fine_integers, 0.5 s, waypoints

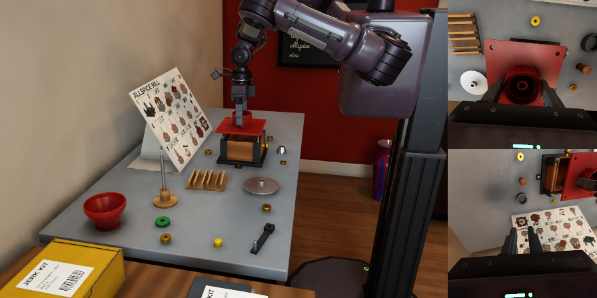R 479 -301 301, 24 20 -95, -1 98 20, 20. L 440 -29 158, -1 1 -100, -2 -100 -1, 68. Base. Camera 252 1127 553, 19 -90 -40, -98 -21 -1
47895,-30077,30116,225,28840,2977,2011,44007,-2915,15770,-31359,389,128,6787,0,0,0

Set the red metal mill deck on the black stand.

47869,-30003,30168,219,28833,2979,2011,43943,-6222,14550,-31408,390,88,5785,-12,2,-4
